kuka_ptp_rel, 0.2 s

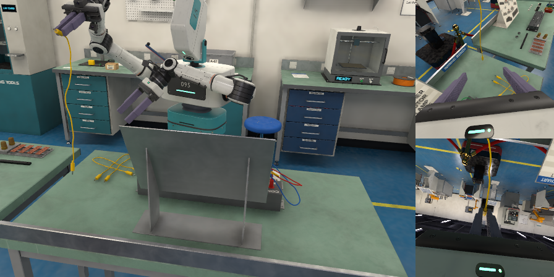R joints 129 29 -81 68 -100 68 -151, 659 -146 610, 90 23 -37, -26 97 -3, 12. L joints 105 23 -80 115 -114 73 63, 489 -65 295, 62 -44 -65, -57 -82 0, 108. Torso joints 361. Base. Camera 1427 778 725, -82 -42 -39, -47 88 3

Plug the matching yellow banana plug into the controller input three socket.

R: GRIP(0.0)
